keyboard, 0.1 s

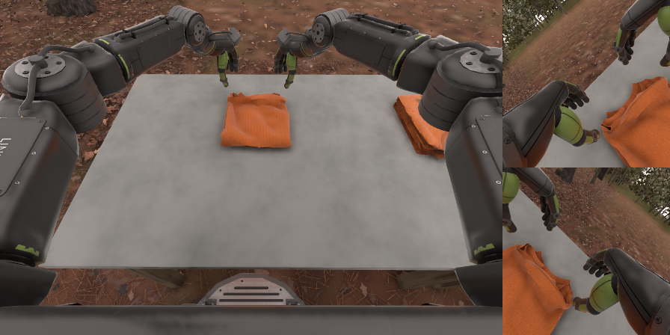R 98 395 625, -15 99 6, -32 -10 94, 56, tips 15 11 124, 21 82 125, 4 82 125, -13 83 122, -28 85 110. L -67 392 629, 13 99 7, -33 11 -94, 56, tips 15 -12 125, 21 -83 125, 4 -82 125, -13 -83 121, -28 -85 109. Base. Head 0 55. Camera 487, 0 82 57, 100 0 0

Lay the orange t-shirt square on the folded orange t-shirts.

R> a1 f4 s1 k1 e2 z2 thumb 0 -1 0 index 0 1 0 L> f4 s2 k1 q1 z2
